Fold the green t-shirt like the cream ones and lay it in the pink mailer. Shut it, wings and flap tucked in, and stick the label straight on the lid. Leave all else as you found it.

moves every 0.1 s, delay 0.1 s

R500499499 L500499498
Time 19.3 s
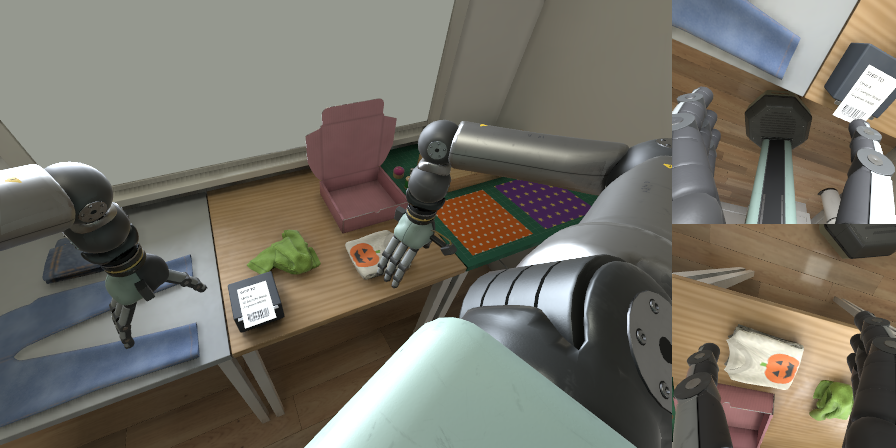C546 R542643362500600500426500432126t500425645i523574647m500574647r477574647e604557328 L413632324500600500574500567126t500576645i523426647m500426647r477426647e398529257 E458545

B502498498
B508492492
B517483483
B525475474
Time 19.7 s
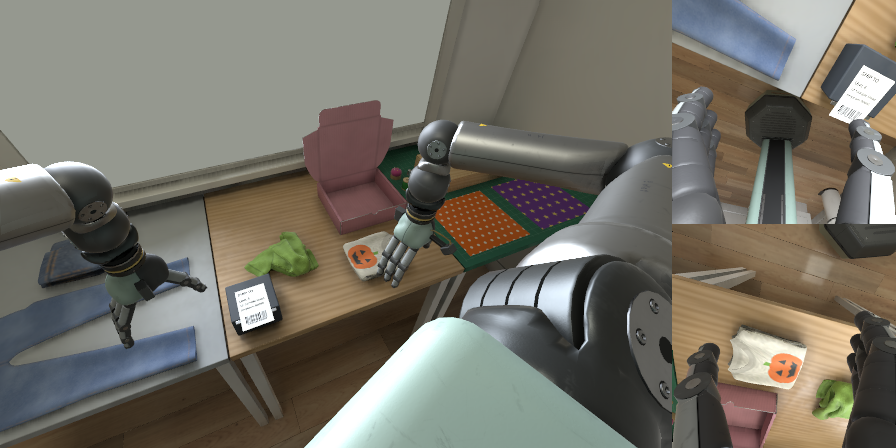C546 R543643363500600500426500432126t500425645i523574647m500574647r477574647e603557330 L413631325500600501574499567126t500576645i523426647m500426647r477426647e398529257 E458545

B532467468
B537461462
B541457458
B543454454
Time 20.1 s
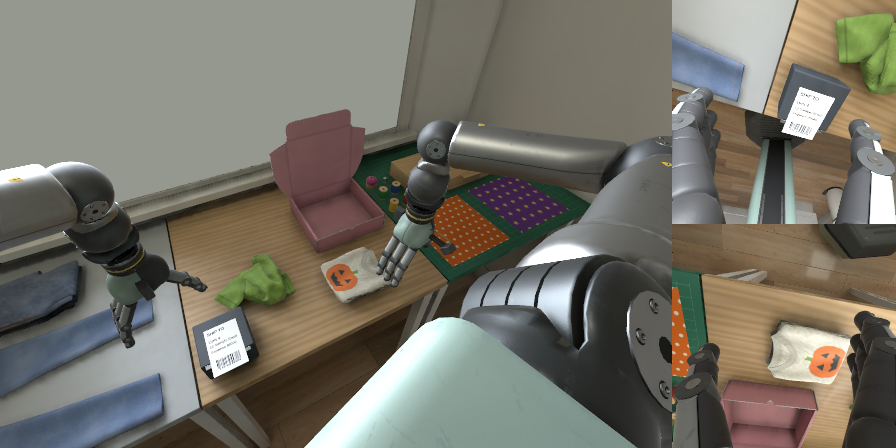C546 R543644362500600499426500432126t500425645i523574647m500574647r477574647e602556327 L413632324501600500574500567126t500576645i523426647m500426647r477426647e398529252 E458545

B545452453
B544454454
L500499498 B543455455
B539459459
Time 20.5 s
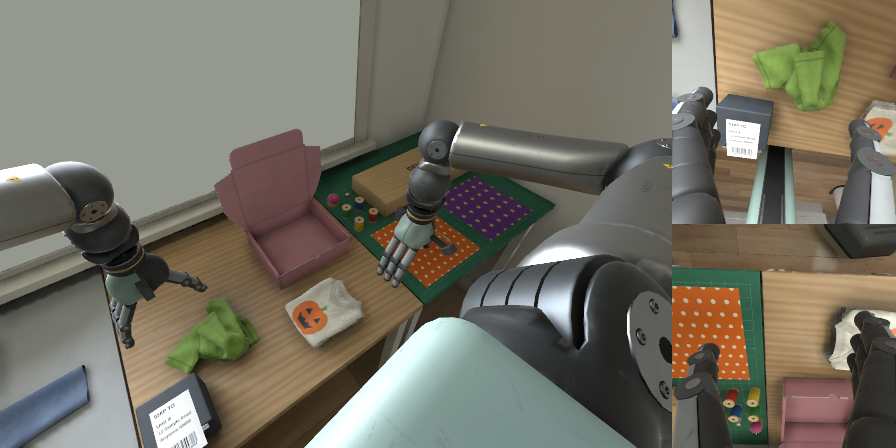C546 R543643362500600499426499432126t500425645i523574647m500574647r477574647e602557326 L413632324500600500574500567126t500576645i523426647m500426647r477426647e397529251 E458545

B535463463
B529470469
B521478477
B514486485
